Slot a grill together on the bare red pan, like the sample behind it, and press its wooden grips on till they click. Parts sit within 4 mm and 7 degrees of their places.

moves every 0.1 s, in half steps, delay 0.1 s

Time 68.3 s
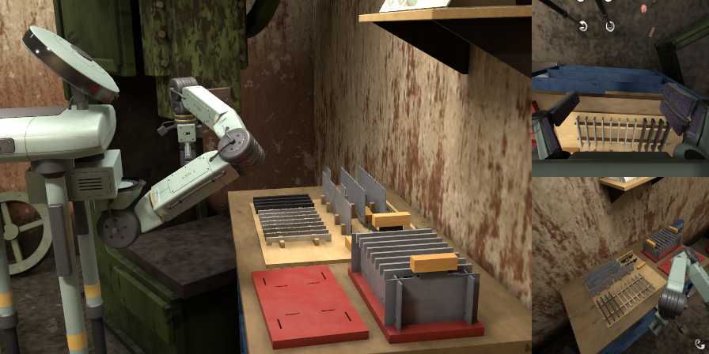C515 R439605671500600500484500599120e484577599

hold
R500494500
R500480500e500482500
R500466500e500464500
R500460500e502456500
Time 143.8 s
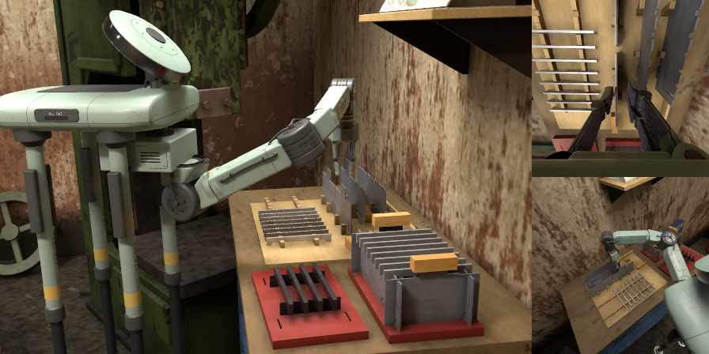C515 R559610681500600500599500512023e521572599

R543504601
R539518592502502498500
R530528569
R519530539
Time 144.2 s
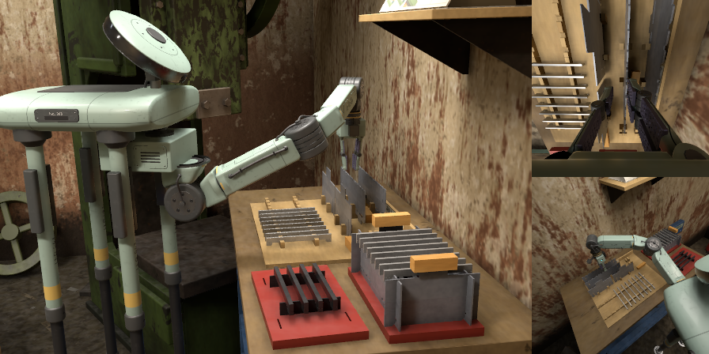C515 R567612702499600500599501511023e526574622

R509524514
R505514503
hold
hold
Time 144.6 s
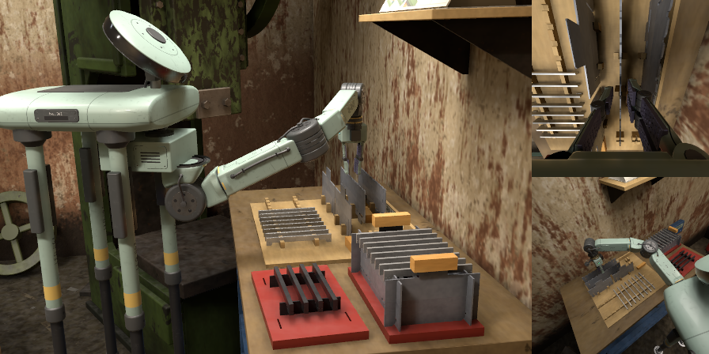C515 R569616705500600500599500511023e527577628

R500500498
hold
R500504500
R500518500
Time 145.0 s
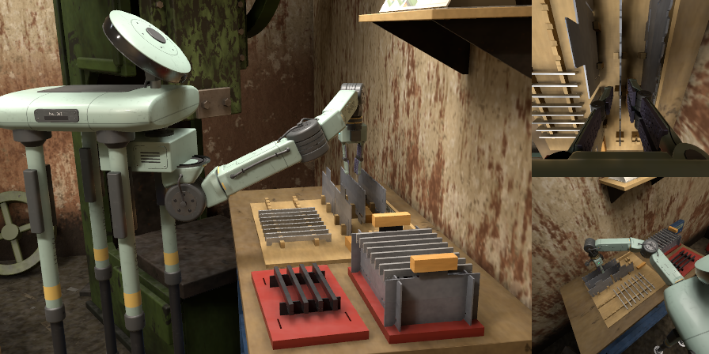C515 R568616705500600501599500511023e527577627

R500532500
R500544500
R500546500
R500538500
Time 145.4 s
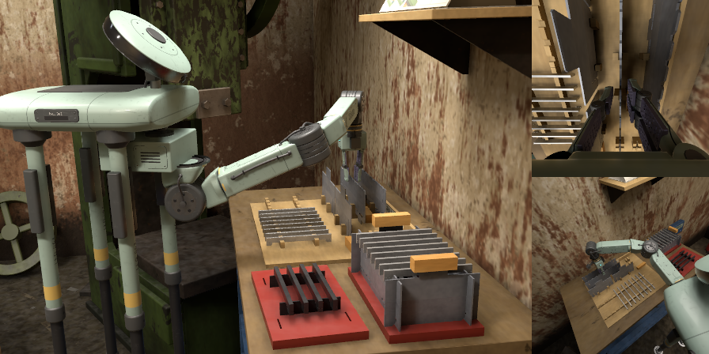C515 R568625705500600500599500511023e529580625

R500524500
R500510500
hold
R500500500500500500477
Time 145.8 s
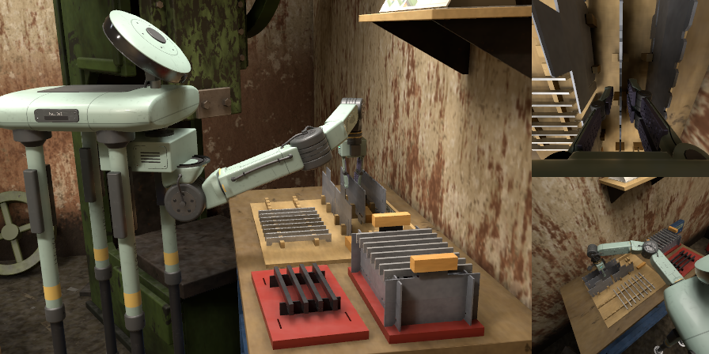C515 R568628705500600500599500511023e529582624

hold
hold
hold
hold
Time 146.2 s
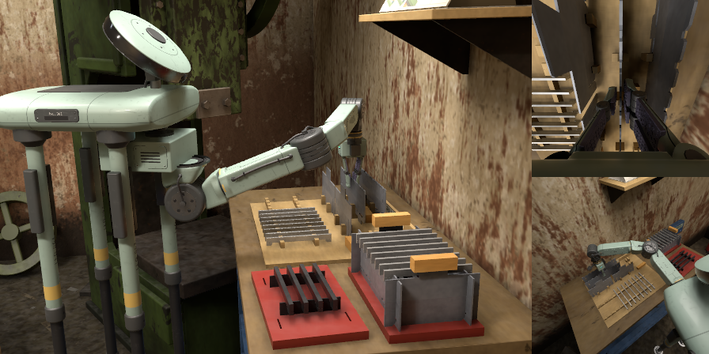C515 R568628705500600500599500511003e529582625

hold
hold
hold
hold
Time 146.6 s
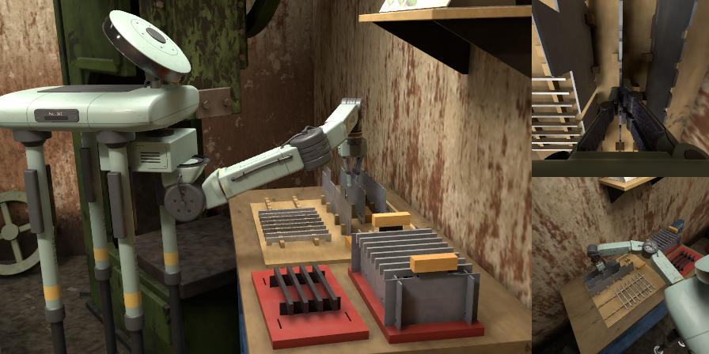C515 R568628705500600500599500511003e529582625

hold
R500482500
R500460500
R500424500
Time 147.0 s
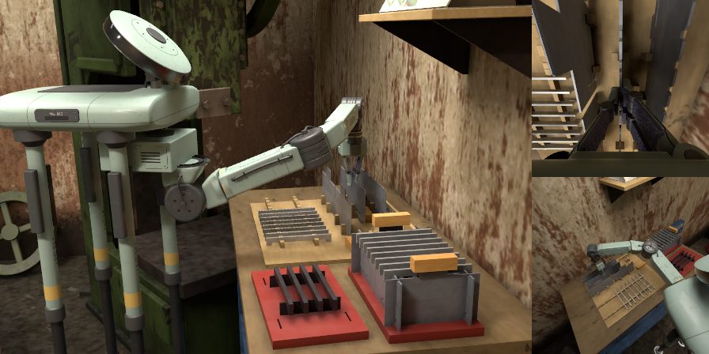C515 R569625705500600500599500511003e529581625

R498394498
R494382493
R490384484
R484394467
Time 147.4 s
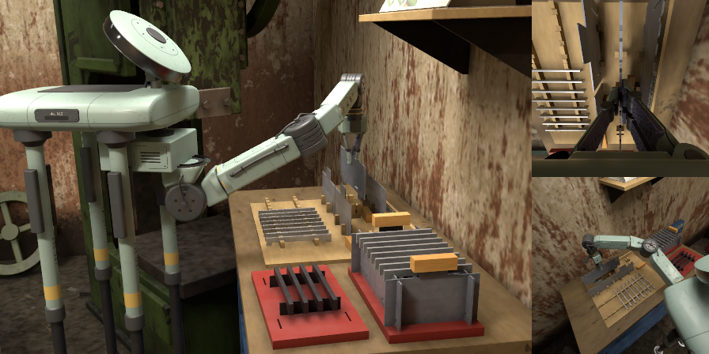C515 R568603703500600500599500511003e524571629

R479402451
R471426433
R463446418500498500500
R458472405
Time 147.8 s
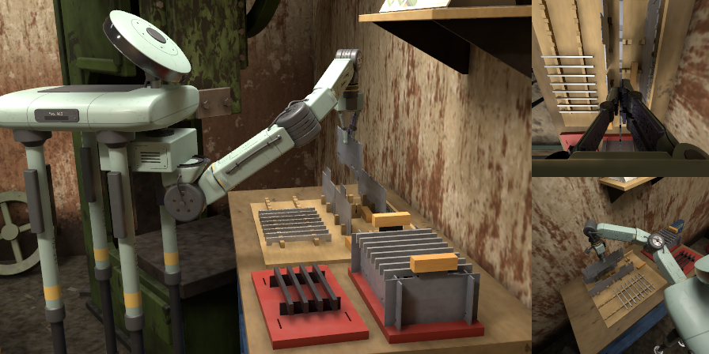C515 R562587690501600501599499511003e520563618

R455492401
R455504399
R453508400498498502500
R453510400
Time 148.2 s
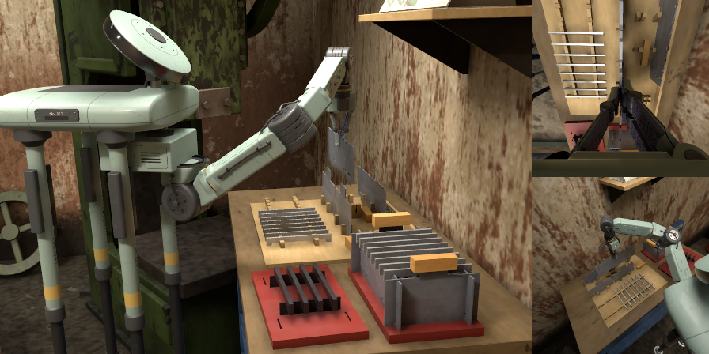C515 R552588669501600501599499512003e514563595

R455510401
R455510399
R455510399
R455508401
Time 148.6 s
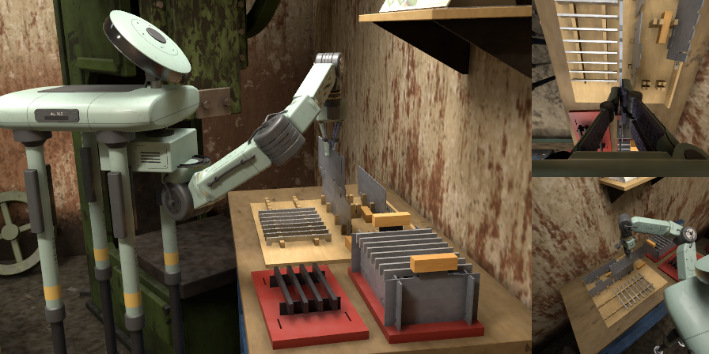C515 R543590648501600501599499513003e505567574

R455510401
R455510399500498502500
R454510397e421520423
R455508401e407508431
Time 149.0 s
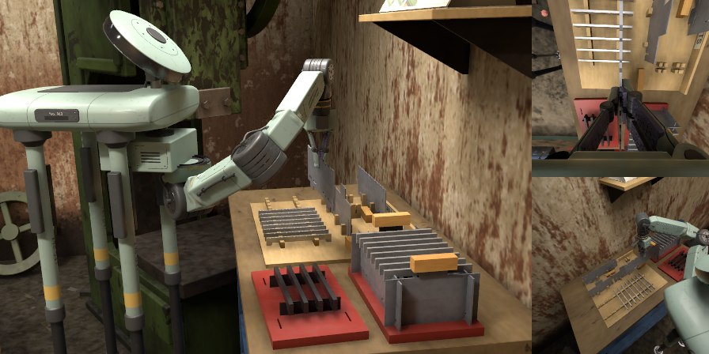C515 R533593627500600501599499514003e491573558

R453508400498500500500e396504437
R454508397e390504447
R455508399e381500455
R455508401500500502500e380498466
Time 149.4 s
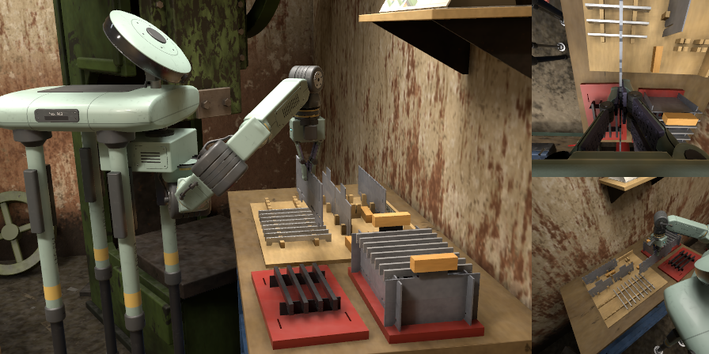C515 R524596606501600501599499514003e468574546

R455508401e384502475
R455510399e383504483
R458512403e390500494
R459514400498500500500e396502501
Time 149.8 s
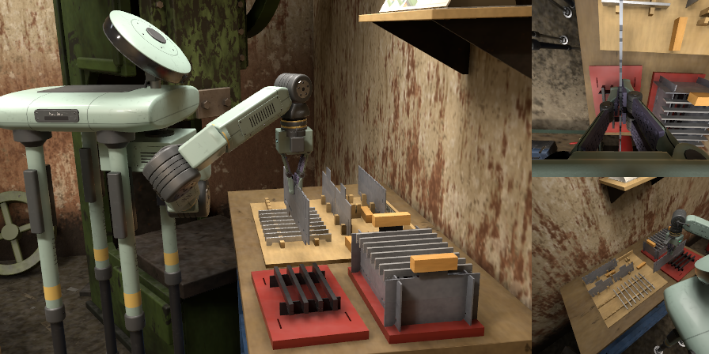C515 R515599587500600501599500515003e449575542

R461516400e401500508
R464518402500500500500e415510507
R464520402500500500500e423506513
R466526403e437514510
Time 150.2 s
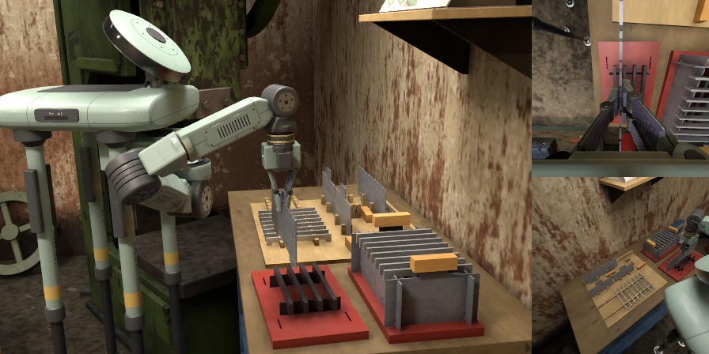C515 R507603566500600501599500515003e429577543

R470530410498500500500e447512510
R476538430e456504512
R483546451e466512505
R492556473e481526496
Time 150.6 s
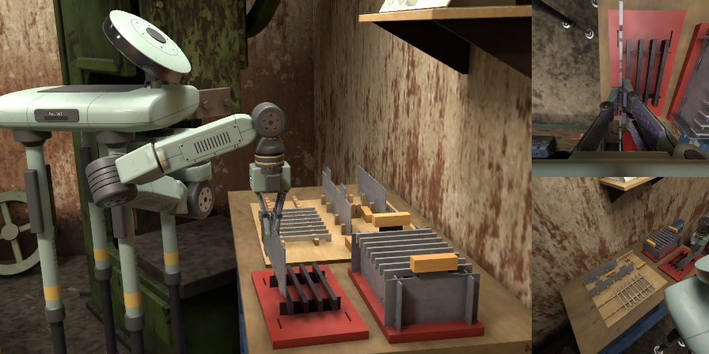C515 R501613548500600501599500516003e415580545

R498562490e488532492
R502550500e492526494
R501532504e497518495
R500512502e500506498
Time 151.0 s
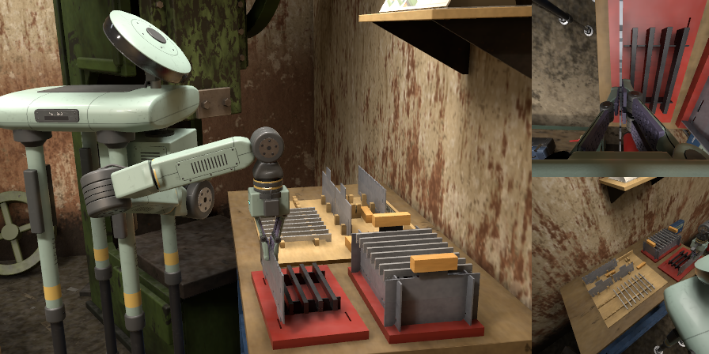C515 R500625547500600500599500515003e413586544

hold
hold
hold
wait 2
R498498502502500498500
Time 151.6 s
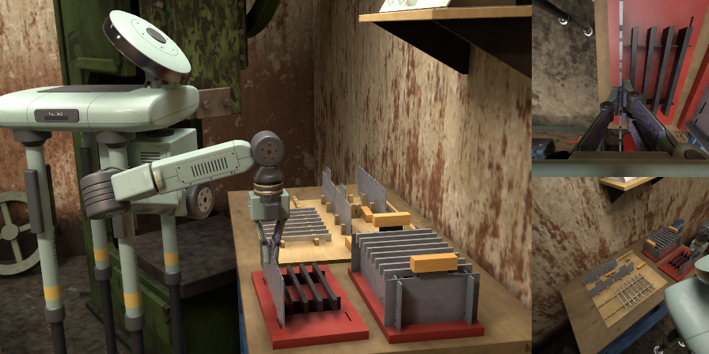C515 R500625547500600500599500516003e413586544

R498502502
R498504500
R500504500
R500504500
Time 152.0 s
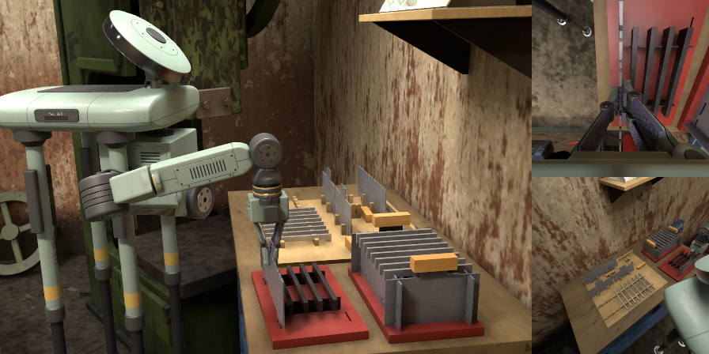C515 R500627547501600501599499516003e412587544

R500506500
R500506500
R498504502
R498504502
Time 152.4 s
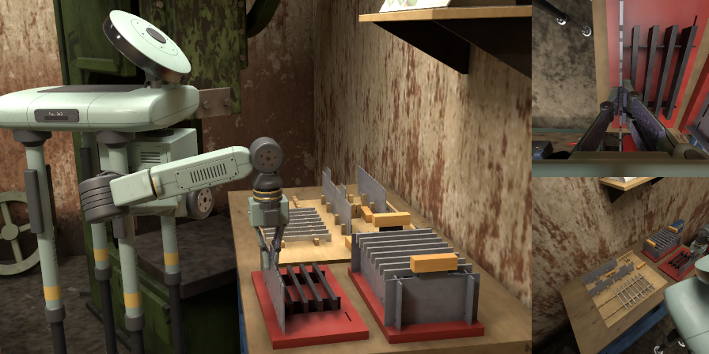C515 R500629547501600501599499516003e412589543

R498504500
R500506500
R500504500
R500502500
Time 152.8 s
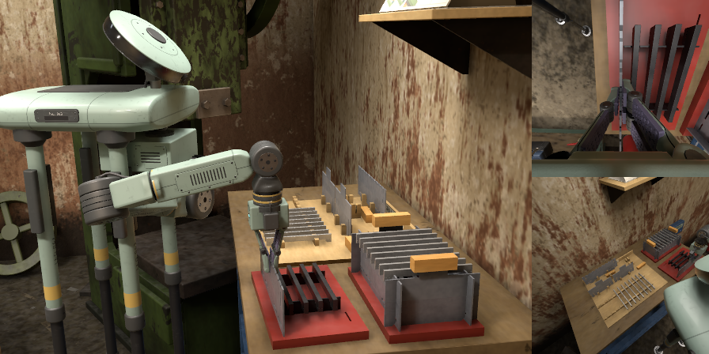C515 R500631547501600501599499516003e411590543

hold
hold
R500496500
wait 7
R500500500500500500510
hold
hold
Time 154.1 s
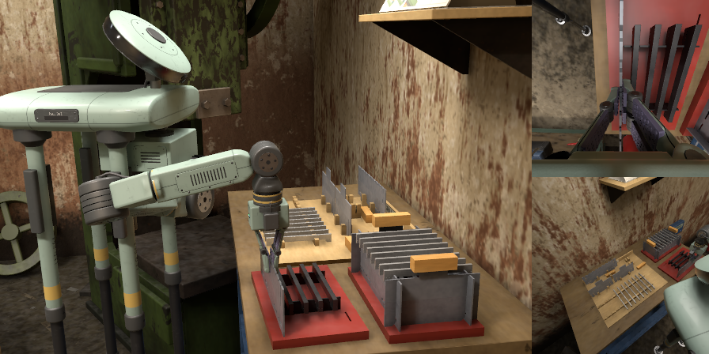C515 R500631547501600501599499516006e411590543

hold
R500496500
R498482500
R498462502
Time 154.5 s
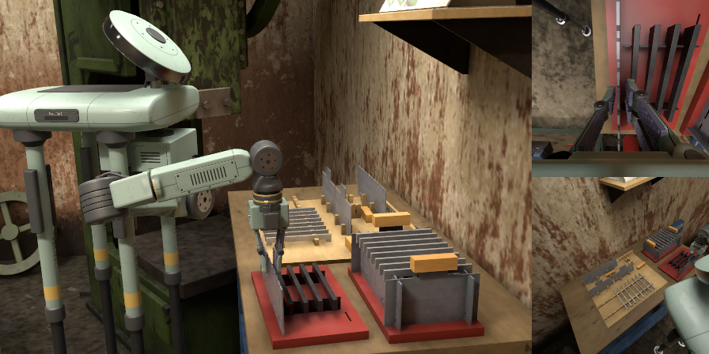C515 R500630547501600501599499516016e412589543

R503430505
R510408516
R524412544
R536436570500500500506
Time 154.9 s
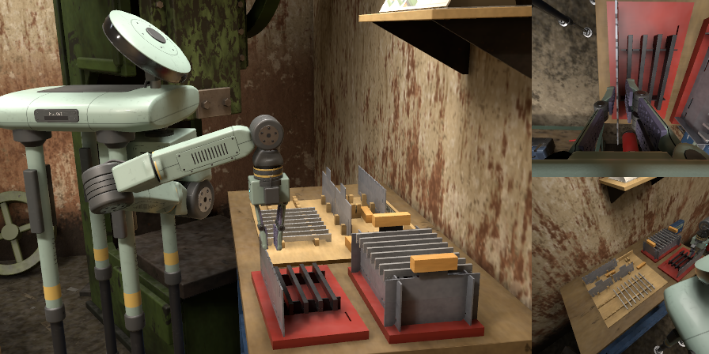C515 R501614549501600501599499515016e414583544

R547460590e564470494
R550480597e577490485
R553496599e586498483
R553502601502502500500e590492490
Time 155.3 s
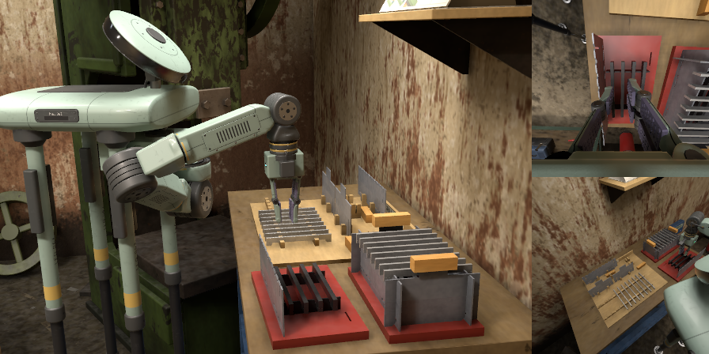C515 R511607568501600500599499516022e427576543

R553506599e591492496
R553506599e600498500
R553506599e597486511
R553506601500502500500e594472524
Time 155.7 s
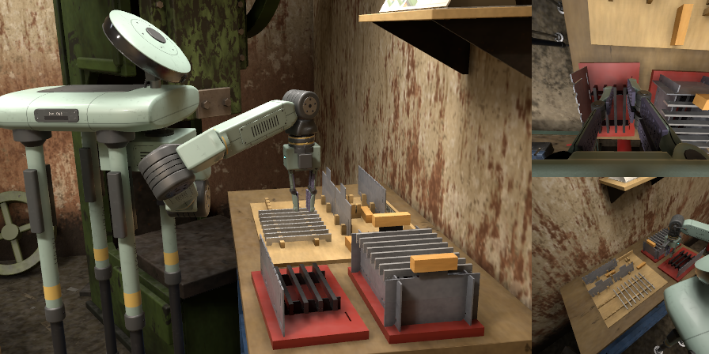C515 R524608592501600501599499515022e452573543

R551504601e600484527
R553506601e607496529
R555506598502500500500e604496536
R553506601e610504543
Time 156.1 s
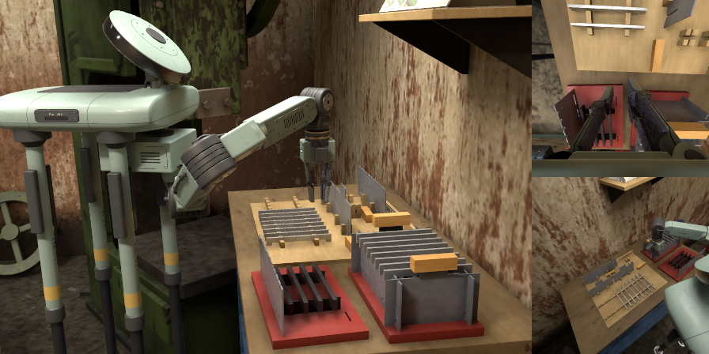C515 R535609614500600500599500514022e474570550

R553506601e602500553
R553506599e601510557
R553504601e601514566
R553506601502502500500e588506573
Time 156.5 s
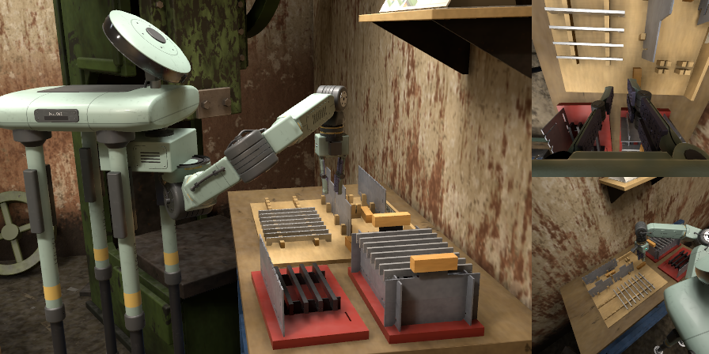C515 R545610632500600500599500514022e491571559

R555506600
R552506597
R553504599e563500588
R555506600500502498500e570522593
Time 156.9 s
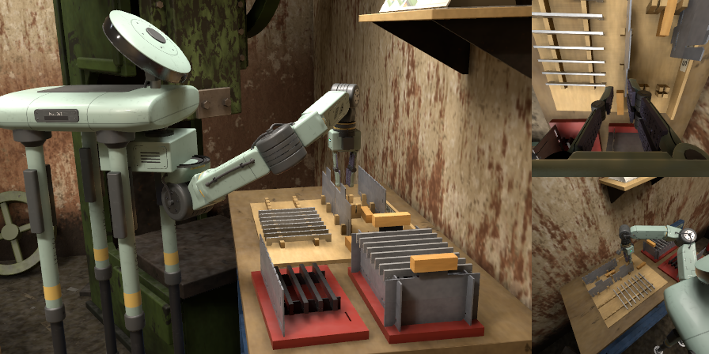C515 R558611657499600501599500513022e512571581

R554506596e564526594
R552506597
R553506599
R555506598
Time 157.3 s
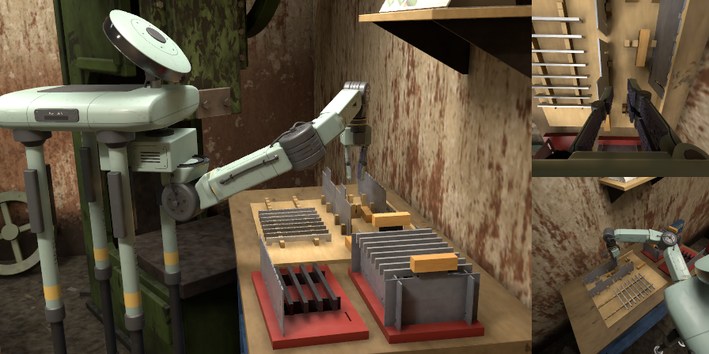C515 R569612678499600500599501512022e524575603

R555508598
R554508594
R551510589502502498500
R546512578
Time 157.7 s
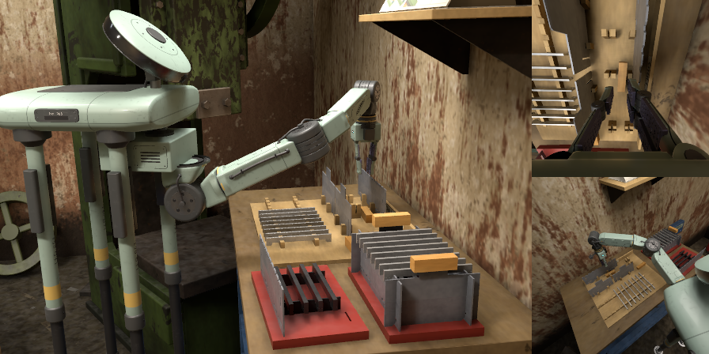C515 R578614696499600500599501512022e527577623

R533514556
R519510529
R512506510500500498500
hold
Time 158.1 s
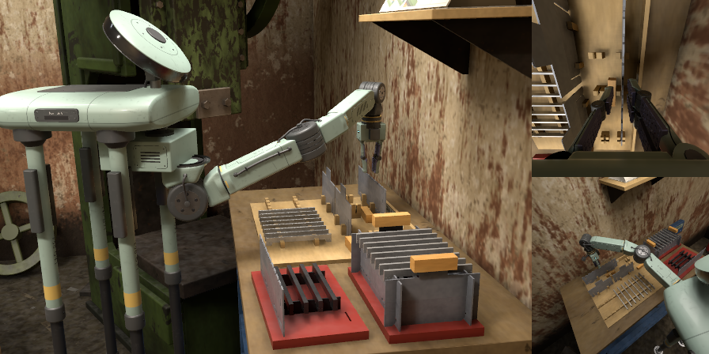C515 R584616707500600500599500511022e527580641

hold
hold
R500500498
hold
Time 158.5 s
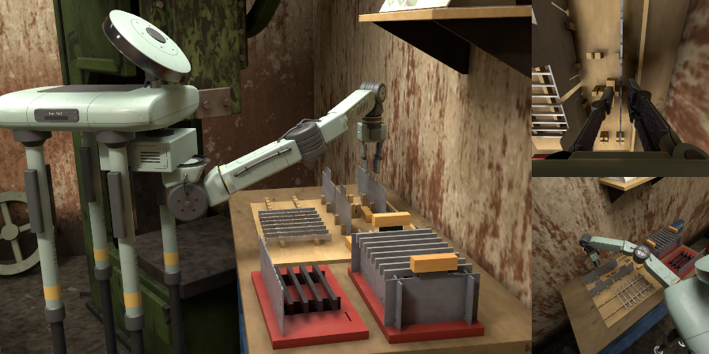C515 R584616707500600500599500511022e527580642

R500508500
R502522500
R502536500
R502546500
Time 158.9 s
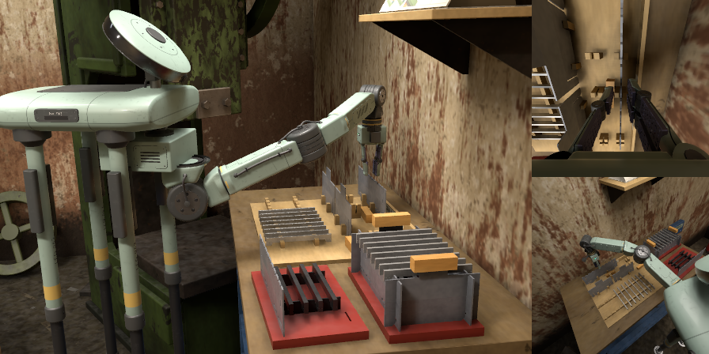C515 R584620707500600500599500511022e527581641

R500544500
R500534498
R500520500
hold
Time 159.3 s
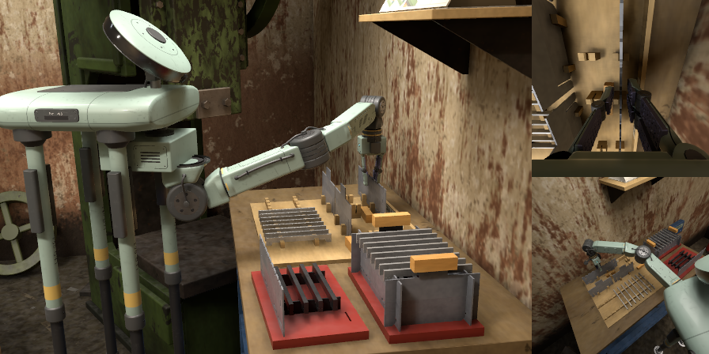C515 R585628707500600500599500511022e529585637

hold
R500500500500500500478
hold
hold
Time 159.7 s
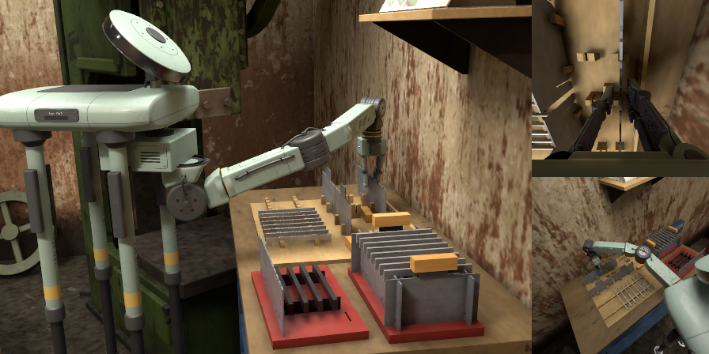C515 R585628707500600500599500511019e529585637

hold
hold
hold
hold
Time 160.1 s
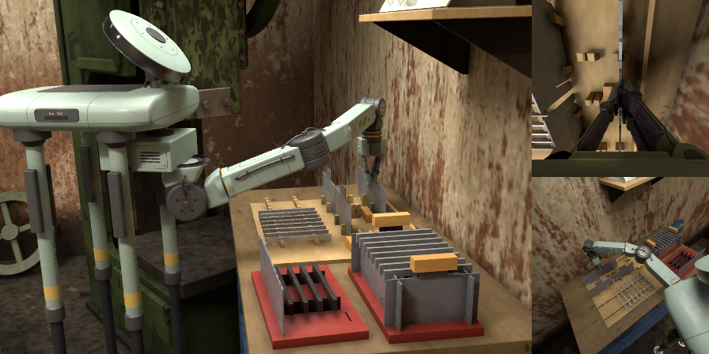C515 R585628707500600500599500511003e529585637

hold
hold
hold
R500480500
R500458500
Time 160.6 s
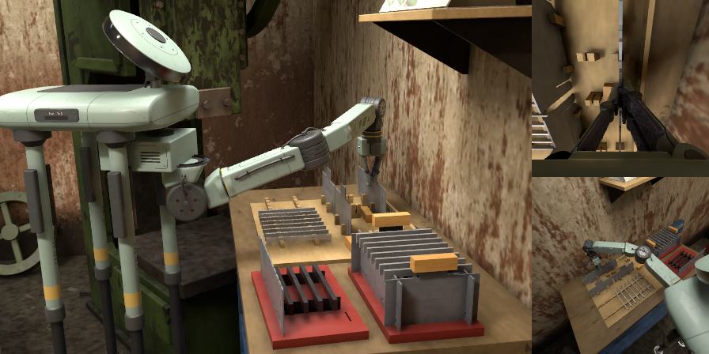C515 R585628707500600500599500511003e529585638

R498420500
R498388498
R496376491
R490384482
